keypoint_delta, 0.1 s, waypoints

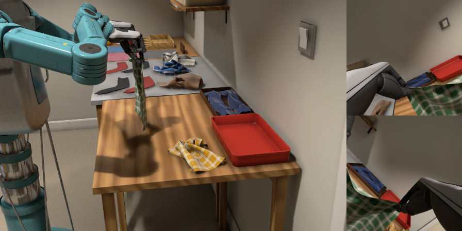R -122 305 1310, 37 93 7, 91 -38 19, 0, tips 15 39 126, 17 51 126, 6 45 63. L -166 307 1525, 42 89 -16, -89 37 -28, 0, tips 16 -40 125, 17 -51 126, 6 -45 63. Base. Camera 603, -1 37 93, 100 3 0

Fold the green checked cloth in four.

R499500499498501501506497503t501516495i502488496m500500500 L500500501500499498500500498t500485495i502513495m500500500 B500500500
